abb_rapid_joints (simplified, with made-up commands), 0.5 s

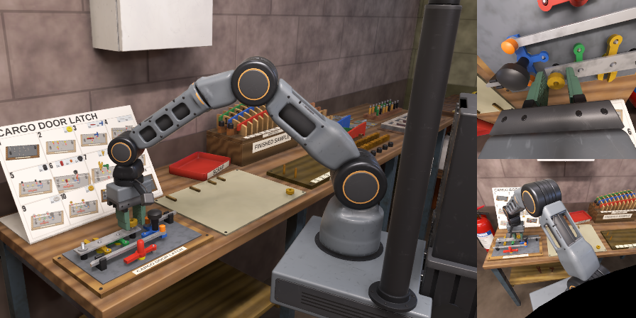R joints -19 43 84 1 54 -144, 559 176 56, -2 1 -100, 29 96 0, 33. Torso joints 510. Base. Camera -83 941 562, 40 -86 -33, -90 -43 3
MoveAbsJ [-19.3,42.6,83.7,0.8,54.4,-144.3], v10, fine, tool0;
g_MoveTo 32.8;
Set_torso [509.9];
Set_base [0.0,0.0,0.0];

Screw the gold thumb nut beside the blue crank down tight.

MoveAbsJ [-19.2,42.5,83.9,0.8,54.3,-144.3], v10, fine, tool0;
g_MoveTo 0.0;
